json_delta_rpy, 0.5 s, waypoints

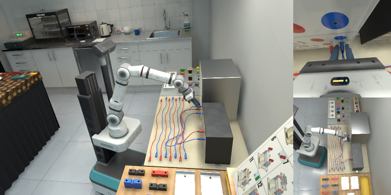R 666 171 110, 54 17 -83, 30 -95 0, 21. Base. Camera 998 -1059 909, -45 75 -49, 88 46 -11

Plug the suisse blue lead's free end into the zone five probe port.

{"arm": {"position": {"x": -11.7, "y": -6.2, "z": 12.4}, "rotation": {"roll": -0.3, "pitch": -0.6, "yaw": 0.4}}, "base": {"forward": 0.3, "left": 0.0, "turn_left": 0.0}}
